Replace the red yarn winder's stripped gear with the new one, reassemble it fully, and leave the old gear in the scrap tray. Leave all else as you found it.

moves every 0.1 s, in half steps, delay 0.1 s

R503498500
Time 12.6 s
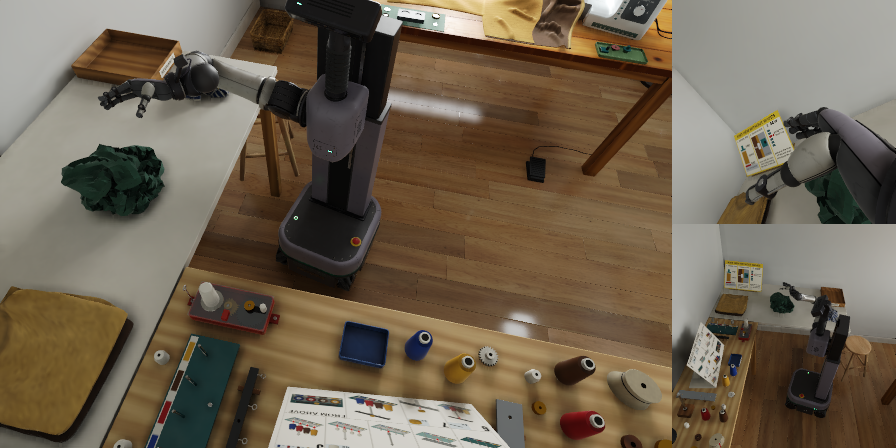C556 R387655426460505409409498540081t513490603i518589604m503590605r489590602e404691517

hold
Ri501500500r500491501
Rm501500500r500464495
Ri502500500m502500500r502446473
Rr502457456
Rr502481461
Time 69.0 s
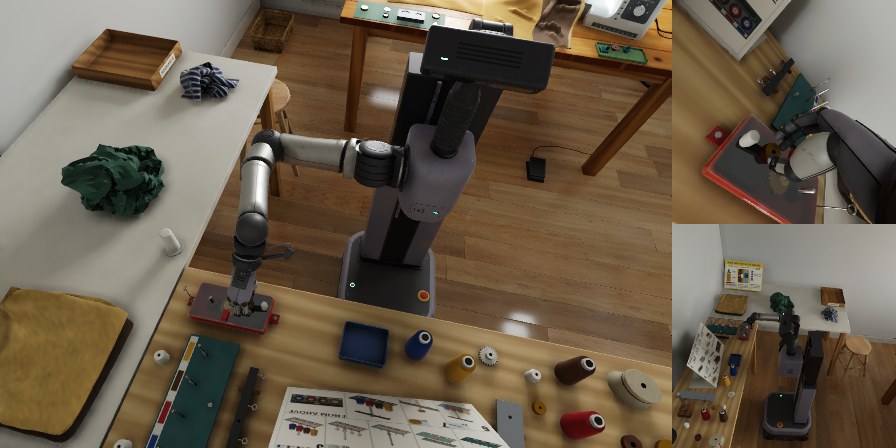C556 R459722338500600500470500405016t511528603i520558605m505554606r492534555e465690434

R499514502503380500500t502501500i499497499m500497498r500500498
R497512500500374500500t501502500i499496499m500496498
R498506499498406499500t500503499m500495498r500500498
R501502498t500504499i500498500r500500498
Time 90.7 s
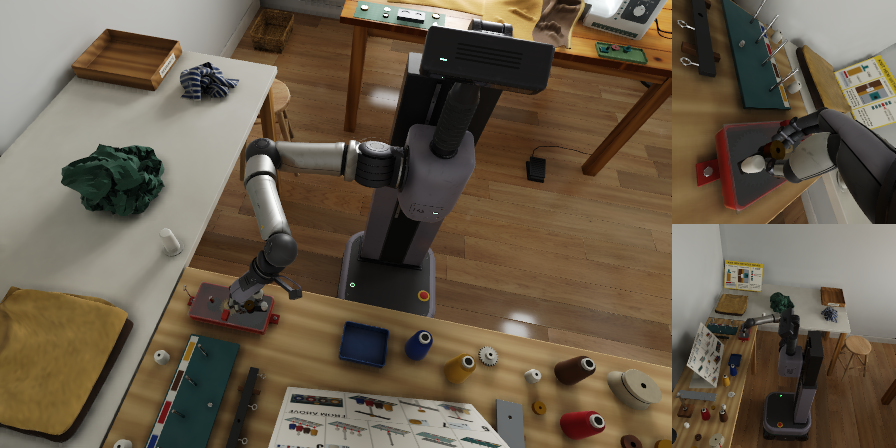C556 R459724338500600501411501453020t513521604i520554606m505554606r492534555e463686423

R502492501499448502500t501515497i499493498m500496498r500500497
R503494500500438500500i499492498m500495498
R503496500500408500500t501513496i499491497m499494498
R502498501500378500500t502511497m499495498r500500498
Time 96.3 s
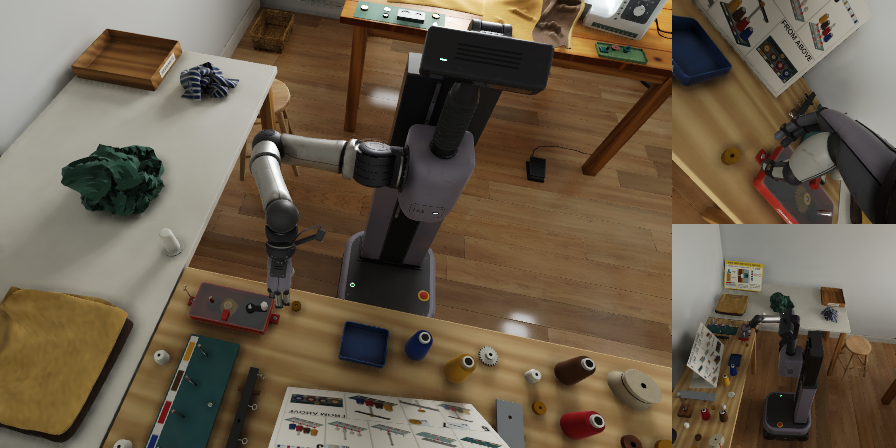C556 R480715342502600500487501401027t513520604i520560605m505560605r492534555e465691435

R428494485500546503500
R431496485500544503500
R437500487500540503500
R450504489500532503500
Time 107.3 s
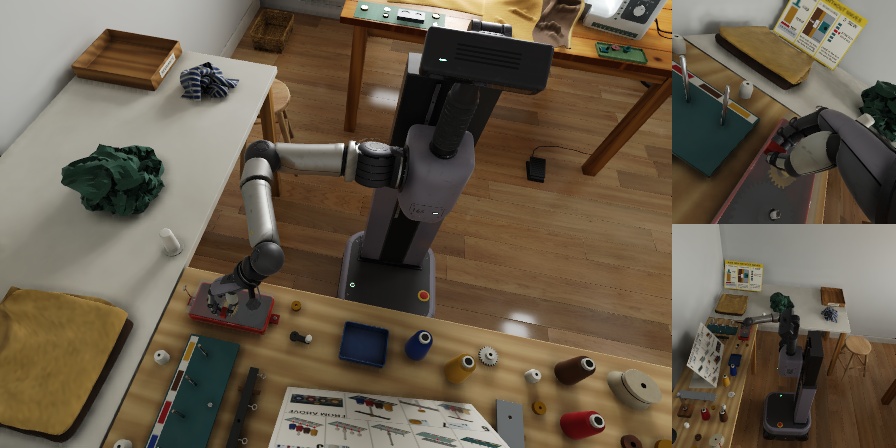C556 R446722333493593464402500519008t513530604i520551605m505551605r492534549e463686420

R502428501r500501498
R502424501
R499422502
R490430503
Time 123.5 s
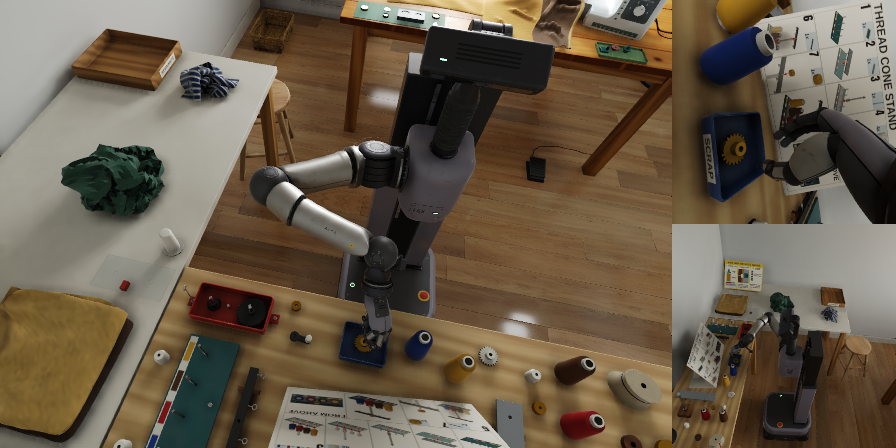C556 R529715321470595489534500406028t513519604i520560605m505560606r492534555e471675389

R567440501499496502500e535464454
R597450502499494502500e550462435
R622464503500492500500e570460420
R634474503500492500500e585458416
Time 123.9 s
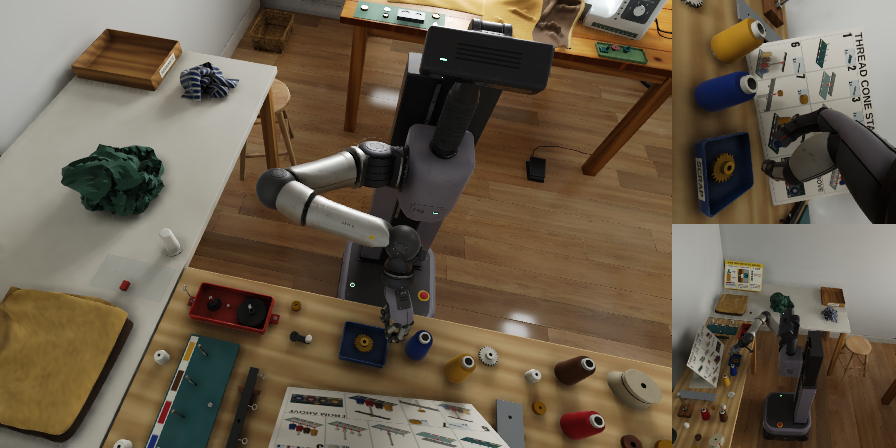C556 R541705321470594488536499407028t513519604i520560605m505560606r492534555e476669383

R640484505500492500500e596462418
R640490505500492500500e604468424
R642494506500492500500e609472430
R638496505500492500500e615478440
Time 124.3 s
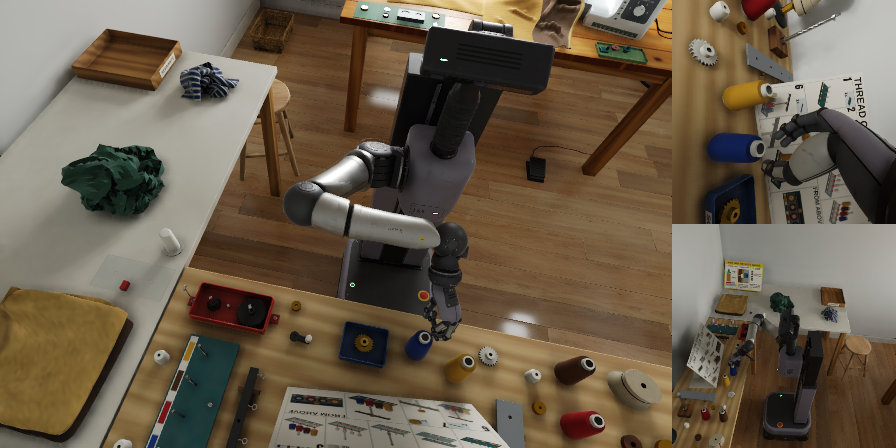C556 R564703321470594487541500409028t513519604i520560605m505560606r492534555e492662368

R628498505e608482452
R610500504500494500500e597490463
R586504503
R563506503498496499500
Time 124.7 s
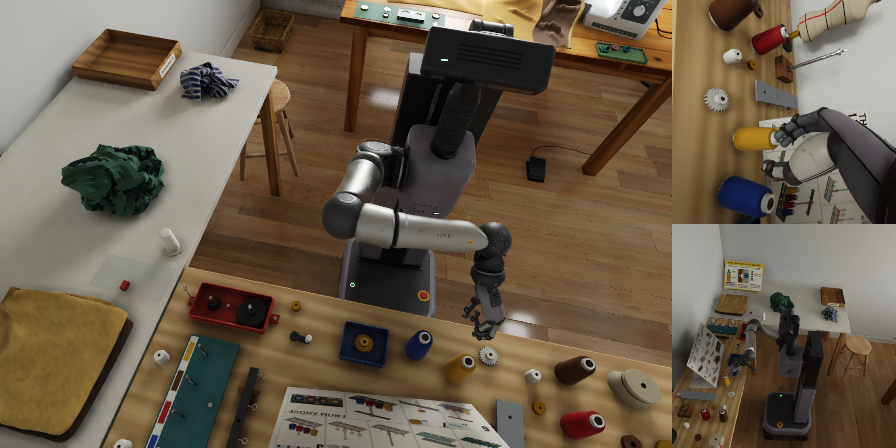C556 R586702322470594486544500410028t513519604i520560605m505560606r492534555e511659359

R536506503
R516502502498498499500
hold
hold
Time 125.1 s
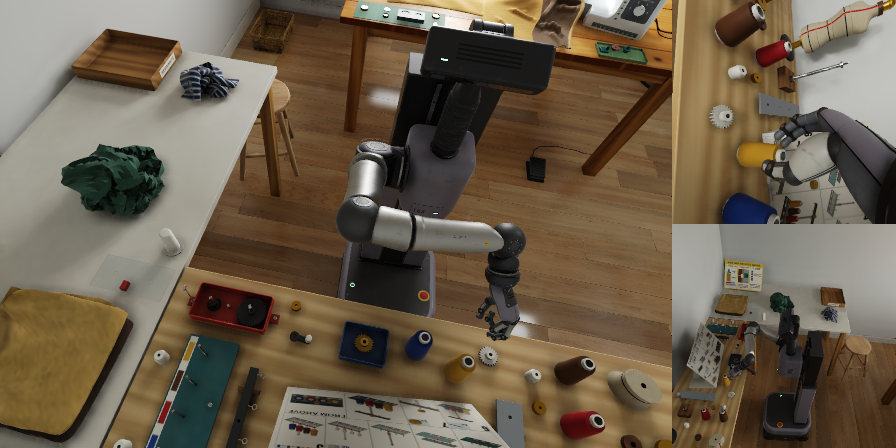C556 R592703322471594485545500411028t513519604i520560605m505560606r492534555e519658357

hold
hold
R499500502
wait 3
R514514498
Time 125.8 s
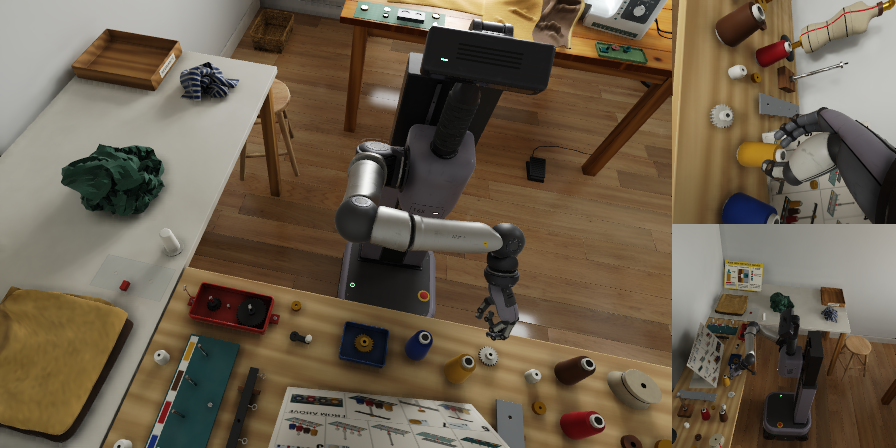C556 R592704322471594485545499411028t513519604i520560605m505560606r492534555e518658357

R530528493
R549548485500502500500e550524481
R562560482e564532479
R566566480500502500500e570540478
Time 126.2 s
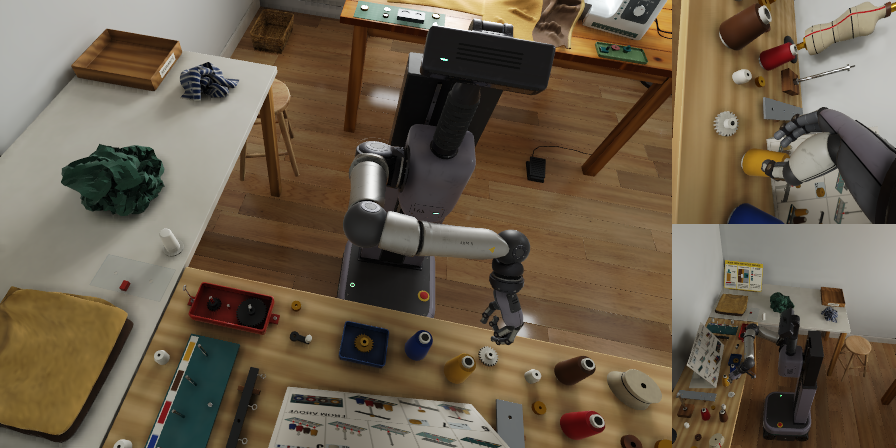C556 R597709320471594485545500410028t513519604i520560605m505560606r492534555e522660355

R565564482500502500500
R552554485
R539544489
R522526494
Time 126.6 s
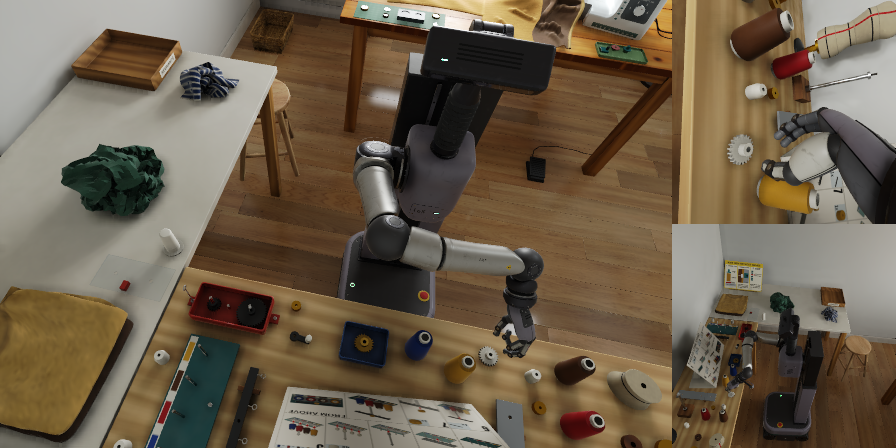C556 R607720317470594486544500410028t513519604i520560605m505560606r492534555e534666352

hold
hold
hold
R497510500
R494522498500502500500
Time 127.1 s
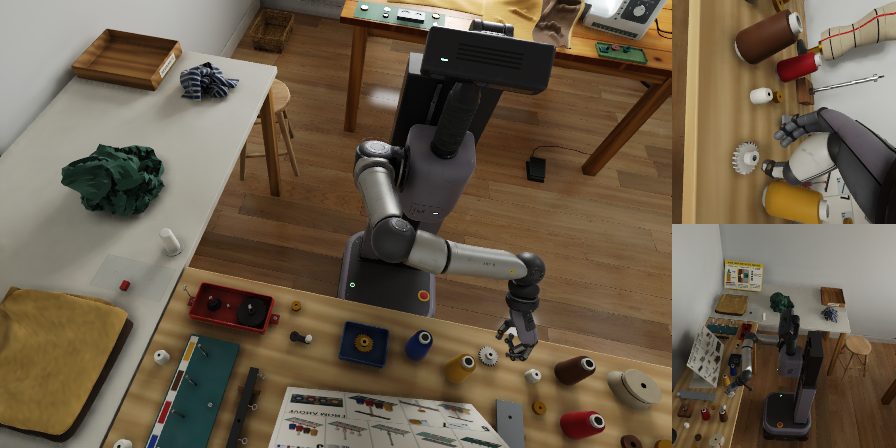C556 R609722317470594486544500410028t513519604i520560605m505560606r492534555e537668352

R489538494
R486546492500504500500
R483550492e491528493
R485544493
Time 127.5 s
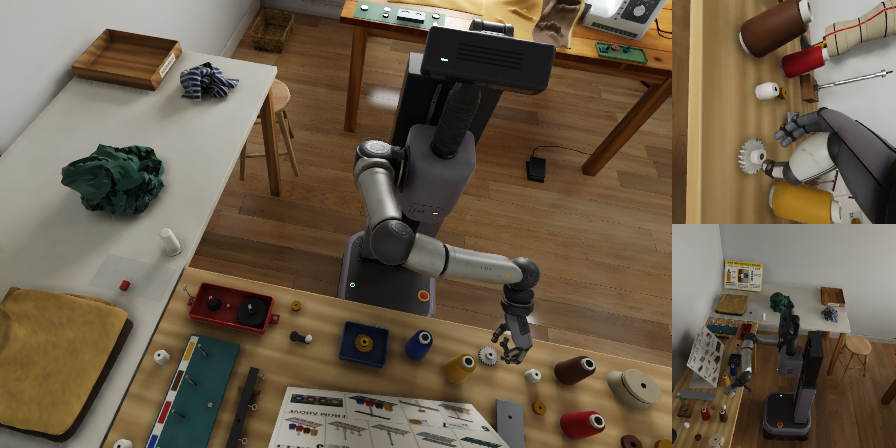C556 R608728316470594486543500409028t513519604i520560605m505560606r492534555e537670351

R488534496501502498500
R492524497t500503500i500497500m500495499
R497514500500502500500t500504500i500496500m500494499
Rt500504500i500496500
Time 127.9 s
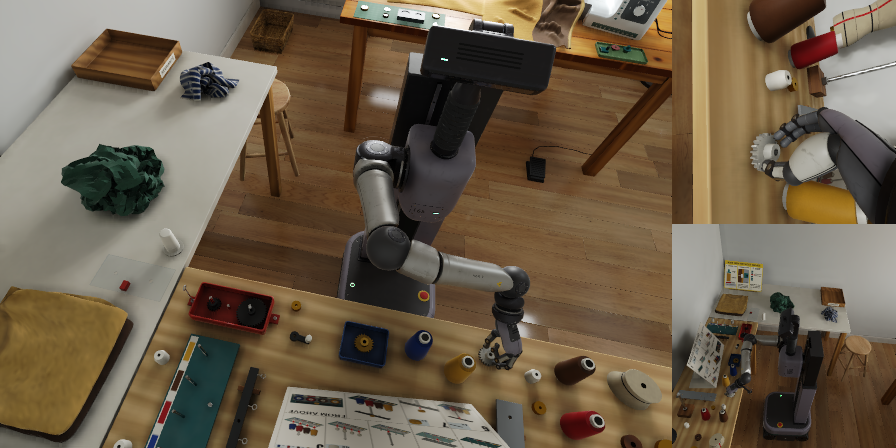C556 R605734315471595487541500409027t513520604i520559605m505559606r492534555e535673350

Rt500504500i500502500m500495500
Ri500502500m500496500
Rt500498500m500496500
R500500500
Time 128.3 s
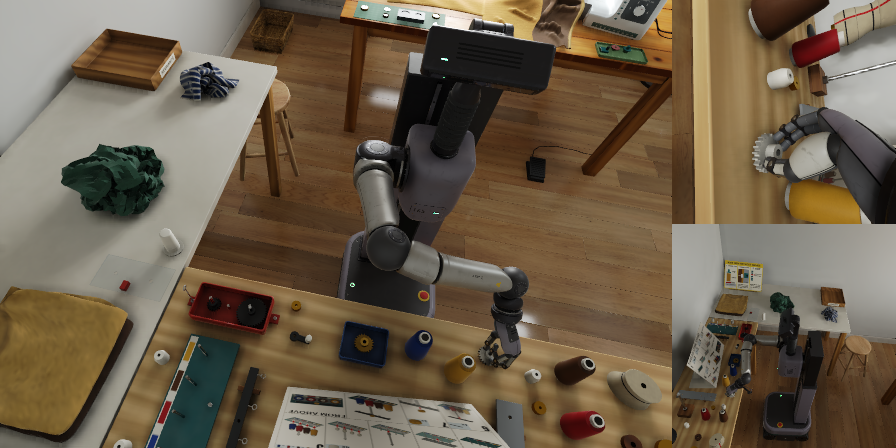C556 R605735315471595487541500409019t513524604i520558605m505553605r492534555e535674350

Rt500505499i500499500m500498499
Rt501511497i499496499m500496498r500500498
Rt502515496i499494499m500495497
Rt501511497m500495498r500500497
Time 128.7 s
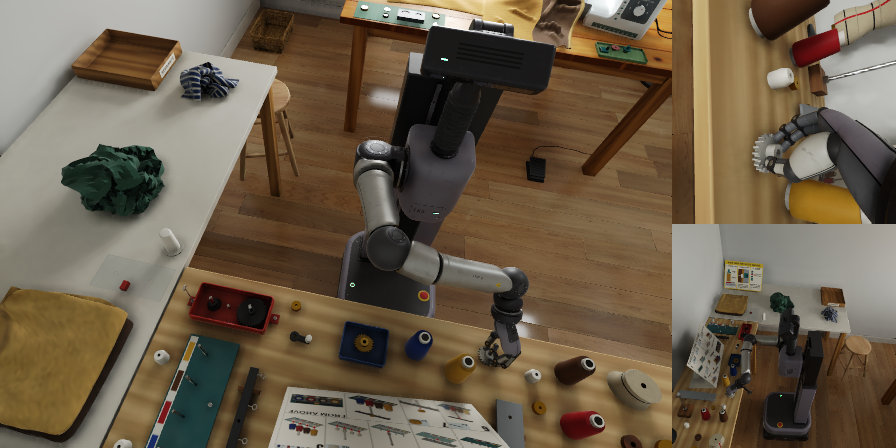C556 R605735314470595487541500409017t513525604i520558605m505551605r492534555e535674350

Rt501508498i500496499m500496498
Rt500505499i500497500m500497499
Rt500502500i500499500m500499500r500500501
Rt500499500i500501500m500501500
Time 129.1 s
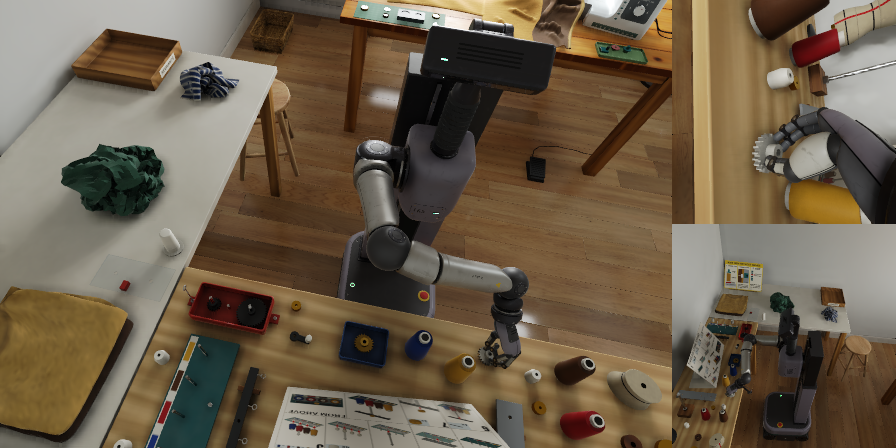C556 R605735314470595487541500409017t513525604i520558605m506551605r492534552e535674350

R499500502t500498500i500503500m500502500
R498498503t500501500i500496500m500502500r500500502
Rt500504499i500498500m500498499
Rt501510498i500496499m499494498r500501500
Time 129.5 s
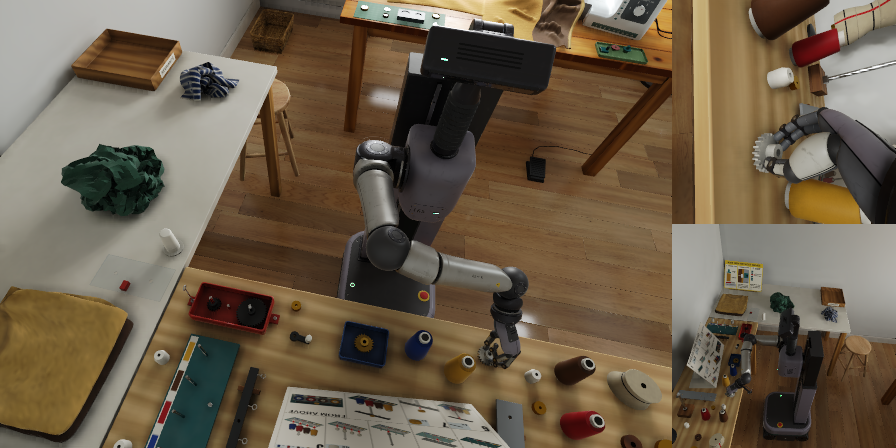C556 R605735315470595487541500409019t513524604i520557605m506554605r492533554e535674350

Rt501512497i499496499m499493498r500500497
Rt501509498m500496499
Rm500496499r500500498
Rt500507498r500500498
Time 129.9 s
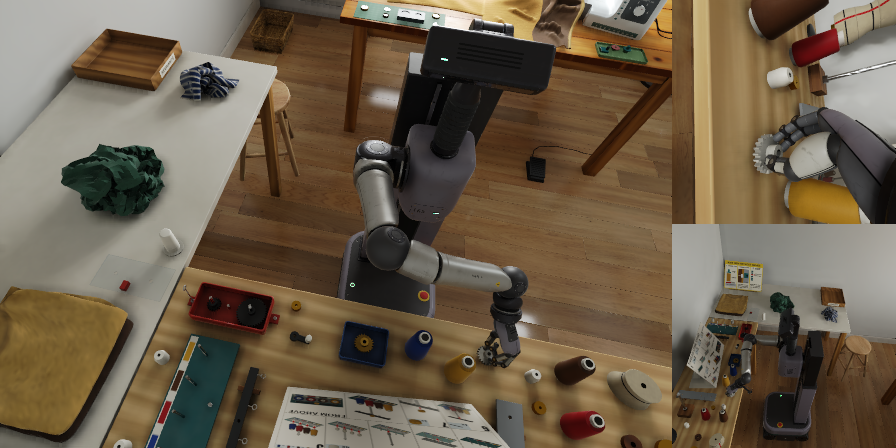C556 R605735315470595487541500409016t513526604i519557605m505552605r492534552e535673350

Rm500495498r500500498
hold
Rr500500498
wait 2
R500494500r500501499
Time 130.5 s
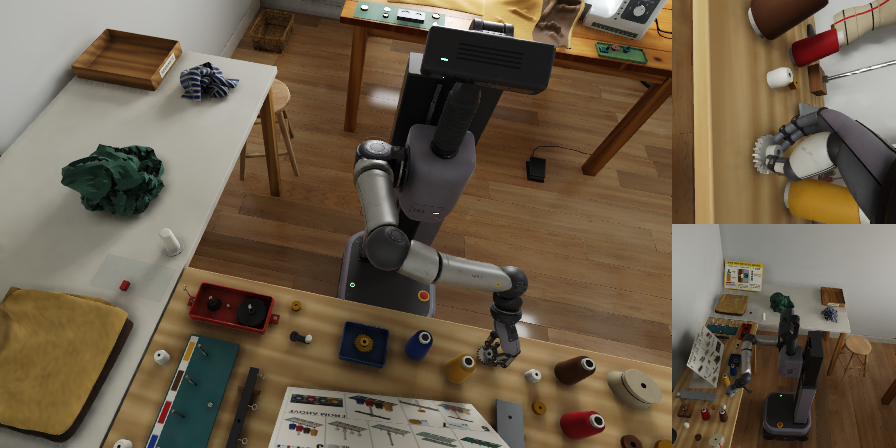C556 R605735315470595487541500409016t513526604i519557605m506552605r492534549e535673350

R500488500
R500480500
R502472501t500506499r500501499
R502466501t499504499i501501500
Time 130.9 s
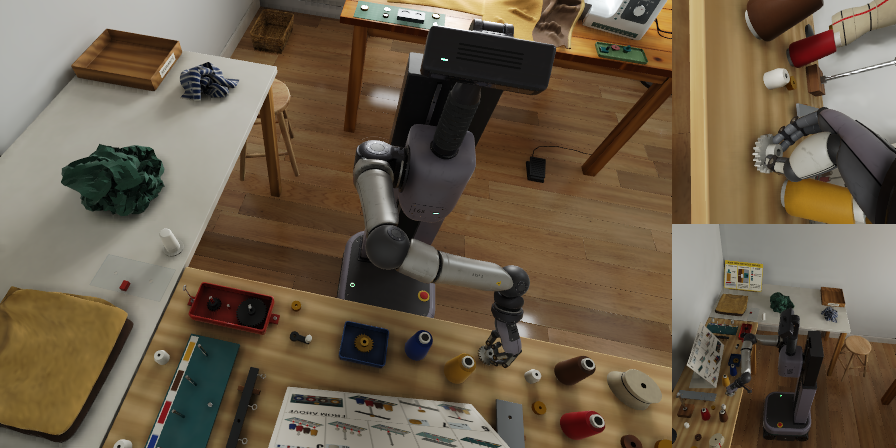C556 R605733315470595487541500409014t513526604i519553604m506552605r492535548e535673351

R500464500r500501500
R499472502
Rm499496499
hold
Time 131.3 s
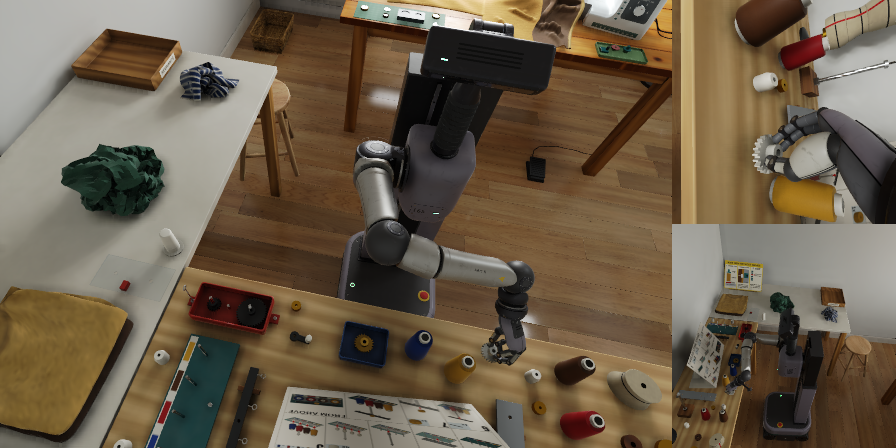C556 R605727315470595487541500409015t513525604i520554604m506552605r492536548e534669351

hold
hold
R502486501e497502500
R502472501
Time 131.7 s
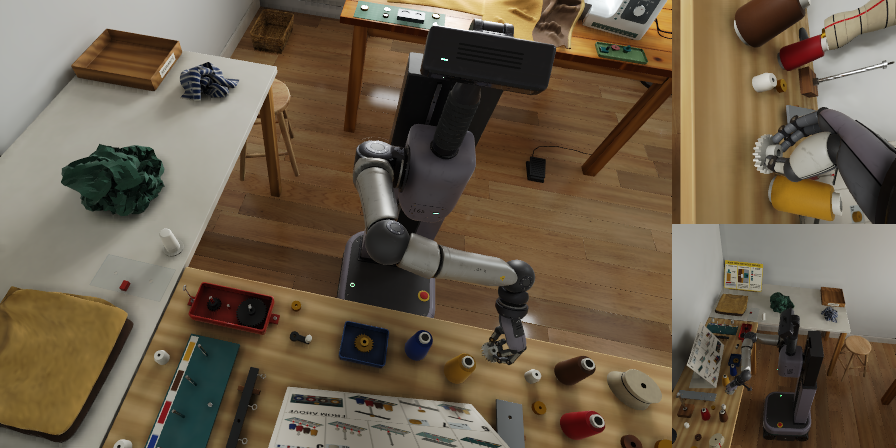C556 R605727315470595487541500409015t513526604i520554604m505552606r492536548e534669351

R500456500
R500446500
R502442501
R502438501
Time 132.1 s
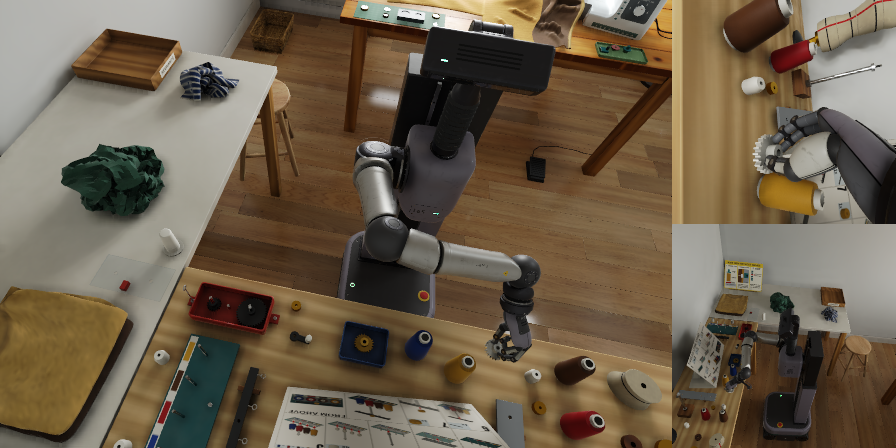C556 R605720315470595487541500409015t513526604i520554604m505552606r492536548e533667352

R500434503m500495498r500500501e497476508
R499432502e494476508
R488440503e484478508
R471448505e470478510
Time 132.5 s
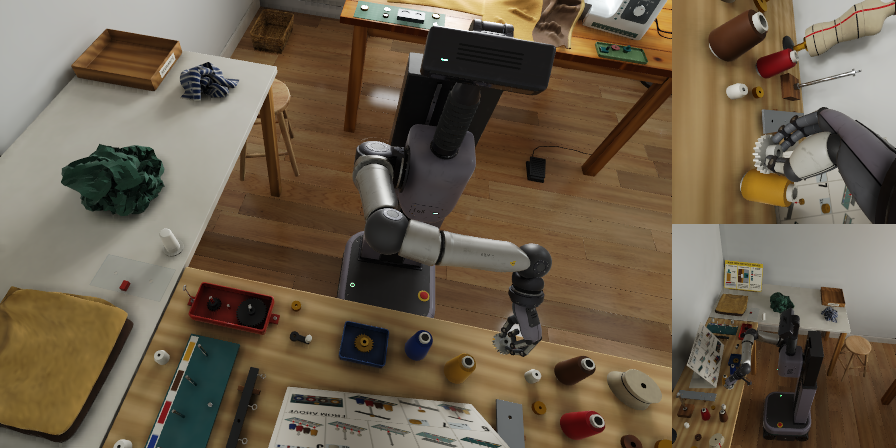C556 R605709315471595487541500409015t513526604i520554604m505552605r492536549e533662354

R443460512498502499500e443482512
R418468515e419486516
R395476518498504499500e397492522
R381480520e386496530
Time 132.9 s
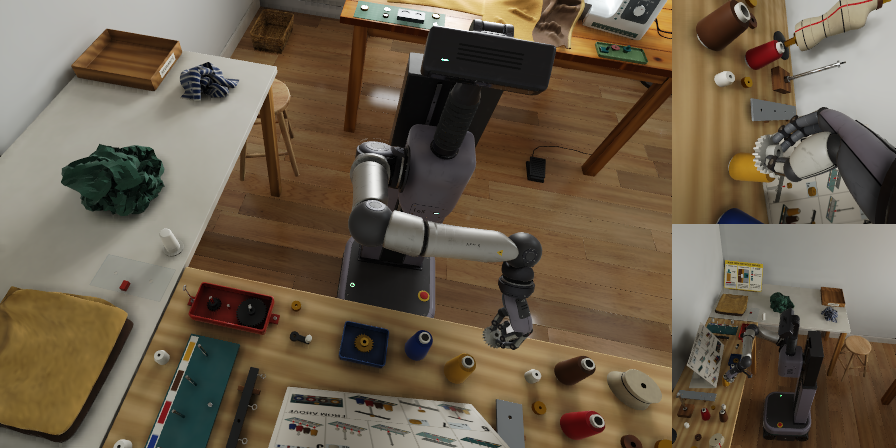C556 R594702316471595486540499408015t513526604i520554604m505552605r492536549e525659356

R374486522500504500500t499505499e381502540
R372490522t499507498i499499500m500494497r500500499e378508550
R372494522500504500500t499508498i499498500m500493497e382516558
R372496522t499510498r500500498e385520568
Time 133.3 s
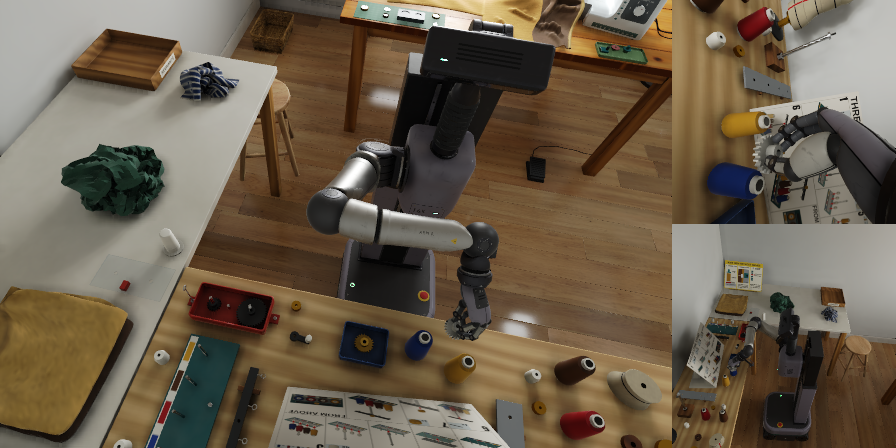C556 R573700320471595486538498408015t512526604i519554604m505552605r492536548e504659362

R373498523500504500500t499511497i500498499m500492497e391526575
R373498523t499509497m500493497e397530585
R374500522500504500500t499504499i500502501m500494498e403536592
R373500521t499503499e413540600
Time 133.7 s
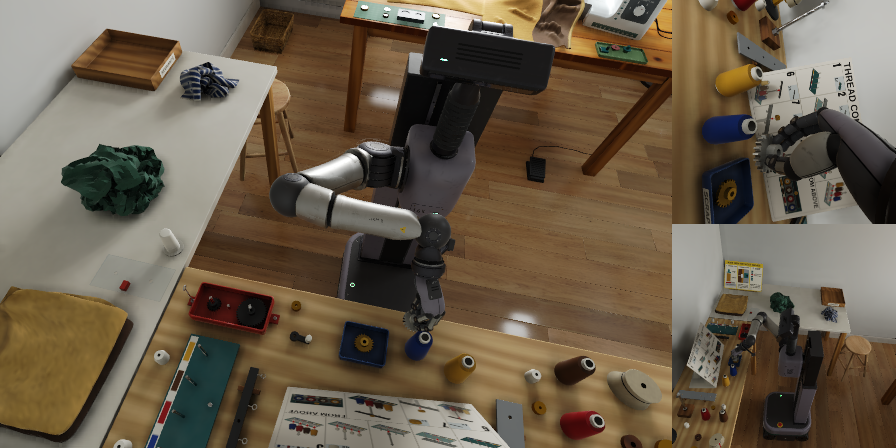C556 R550699324472595486537498407013t512527604i519552604m505552605r492536547e485663375

R373502521500504500500i500502501m500495498r500500501e422542607
R373502521e433548610
R374502522500504500500t499505499
R374502522t499506499
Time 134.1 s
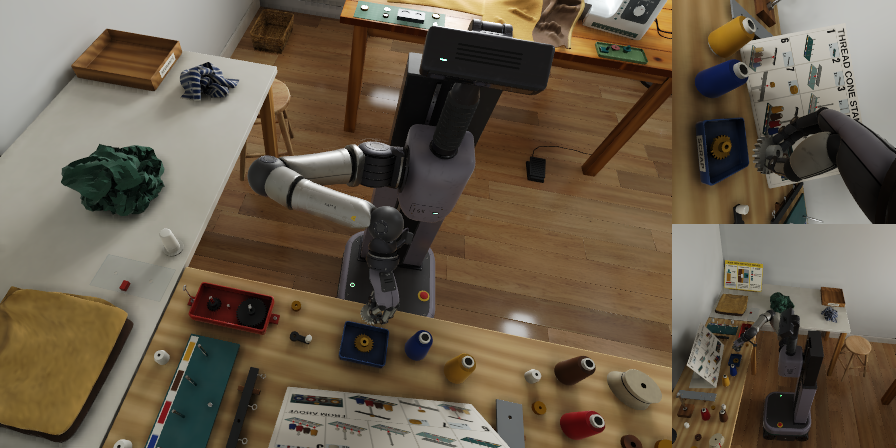C556 R528700327472595487535497406015t512525604i519554605m505552605r492536548e470671393

R373504523501504498500r500500501
R372504522t499507498i500499500m500495498
R372506522500504500500t500506498
R373506521t500507498r500500499
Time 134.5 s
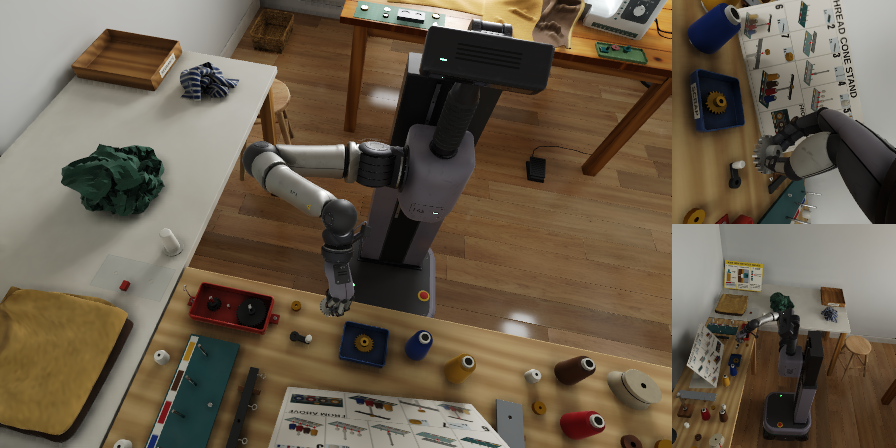C556 R505701331473595487533497406015t512526604i519554605m506552605r492536548e464679412

R373508521498504499500t500509497i500499499m499493497
R373510521t500510497i500498499
R373512521t500511497m499492497
R373512521500504500500t500512496i500498499m500491496
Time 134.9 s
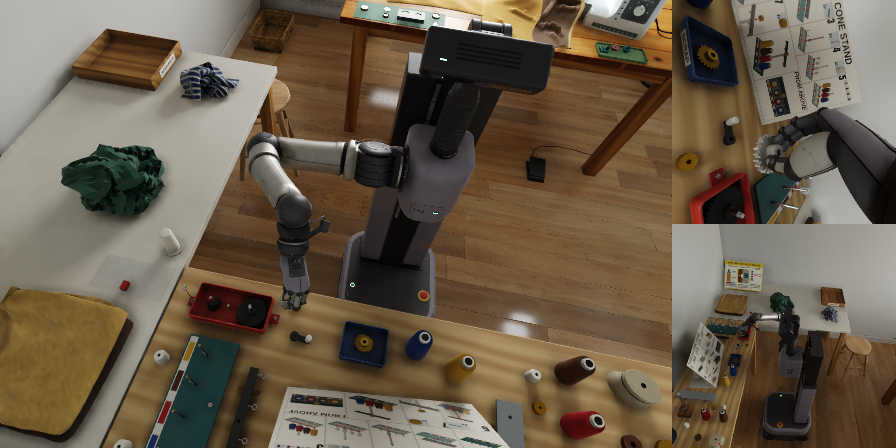C556 R483702335474596487532496405013t512526604i519552604m505552605r492536548e464686427

R376514520
R376518520500504500500i500498500m500490496
R384524519
R395530518500502500500
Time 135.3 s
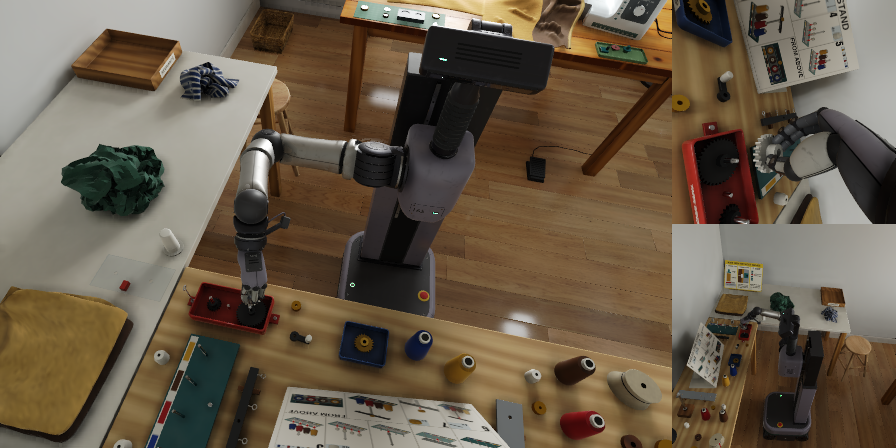C556 R461705339474596488530496405012t512527604i519551604m506552606r492536547e465690434

R419534513499502502500
R444540510e503500515
R471550505500502500500
R489558501500502500500t500507498i500501500m499491496r500501499
